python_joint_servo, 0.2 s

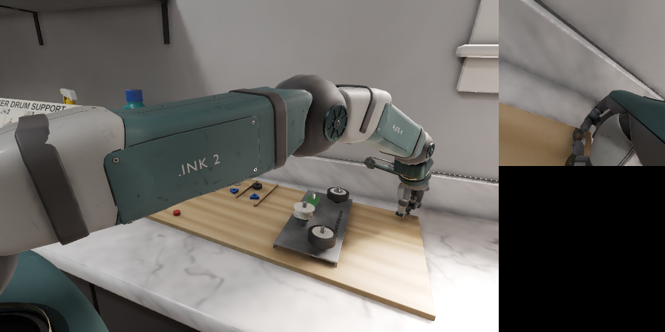R joints 16 74 36 33 0, 830 -206 17, 0 0 -100, 96 -28 0, 9, tips 17 30 107, 18 63 108, 6 44 65. Torso joints 689. Base. Camera 83 -232 362, 76 55 -34, 59 -80 3
arm.servo_j([0.280, 1.299, 0.624, 0.572, 0.002])
arm.gripper.move(0.009)
arm.move_thumb(0.017, 0.030, 0.107)
arm.move_index(0.018, 0.063, 0.108)
arm.move_middle(0.006, 0.044, 0.065)
torso.move(0.689)
base.move(0.000, 0.000, 0.000)

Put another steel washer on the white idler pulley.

arm.servo_j([0.276, 1.211, 0.694, 0.589, 0.001])
arm.gripper.move(0.000)
arm.move_thumb(0.018, 0.034, 0.105)
arm.move_index(0.019, 0.059, 0.106)
arm.move_middle(0.006, 0.044, 0.064)
